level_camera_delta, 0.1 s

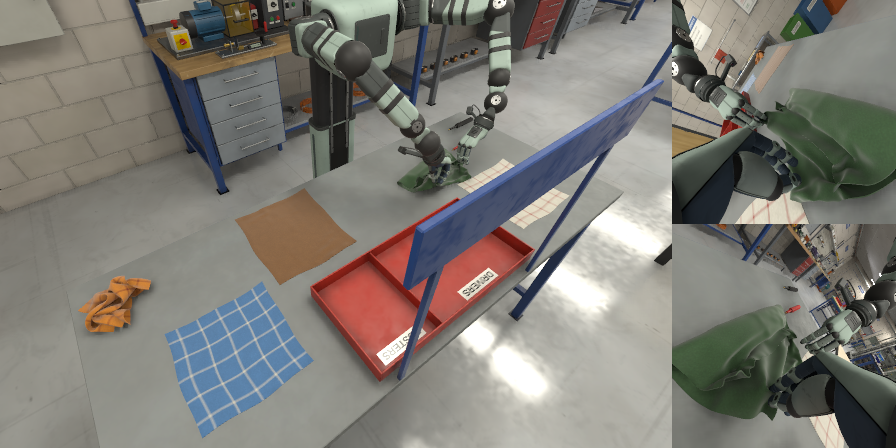R 317 707 886, 5 100 -7, 71 1 71, 0, tips 11 34 105, 19 44 106, 2 45 106, -11 38 102. L 438 706 996, 3 100 -6, 77 1 64, 6, tips 11 -31 104, 20 -50 107, 3 -48 105, -11 -49 103. Base. Camera 770, -1 72 69, 100 1 0

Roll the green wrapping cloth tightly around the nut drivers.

R500501500500500500500t505531484i497482491m502490495r500501500 L500504494501504502528t500515499i499486500m500487500r501490499
